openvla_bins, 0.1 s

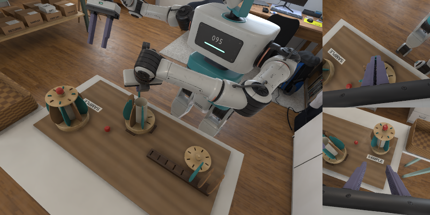R -279 -279 705, -28 93 23, -94 -32 14, 56. L -92 -81 687, -22 14 97, 97 -10 23, 3. Base. Camera 656, 11 -66 -75

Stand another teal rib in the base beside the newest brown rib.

128 128 128 128 128 128 111 128 130 130 128 128 128 0 128 128 128
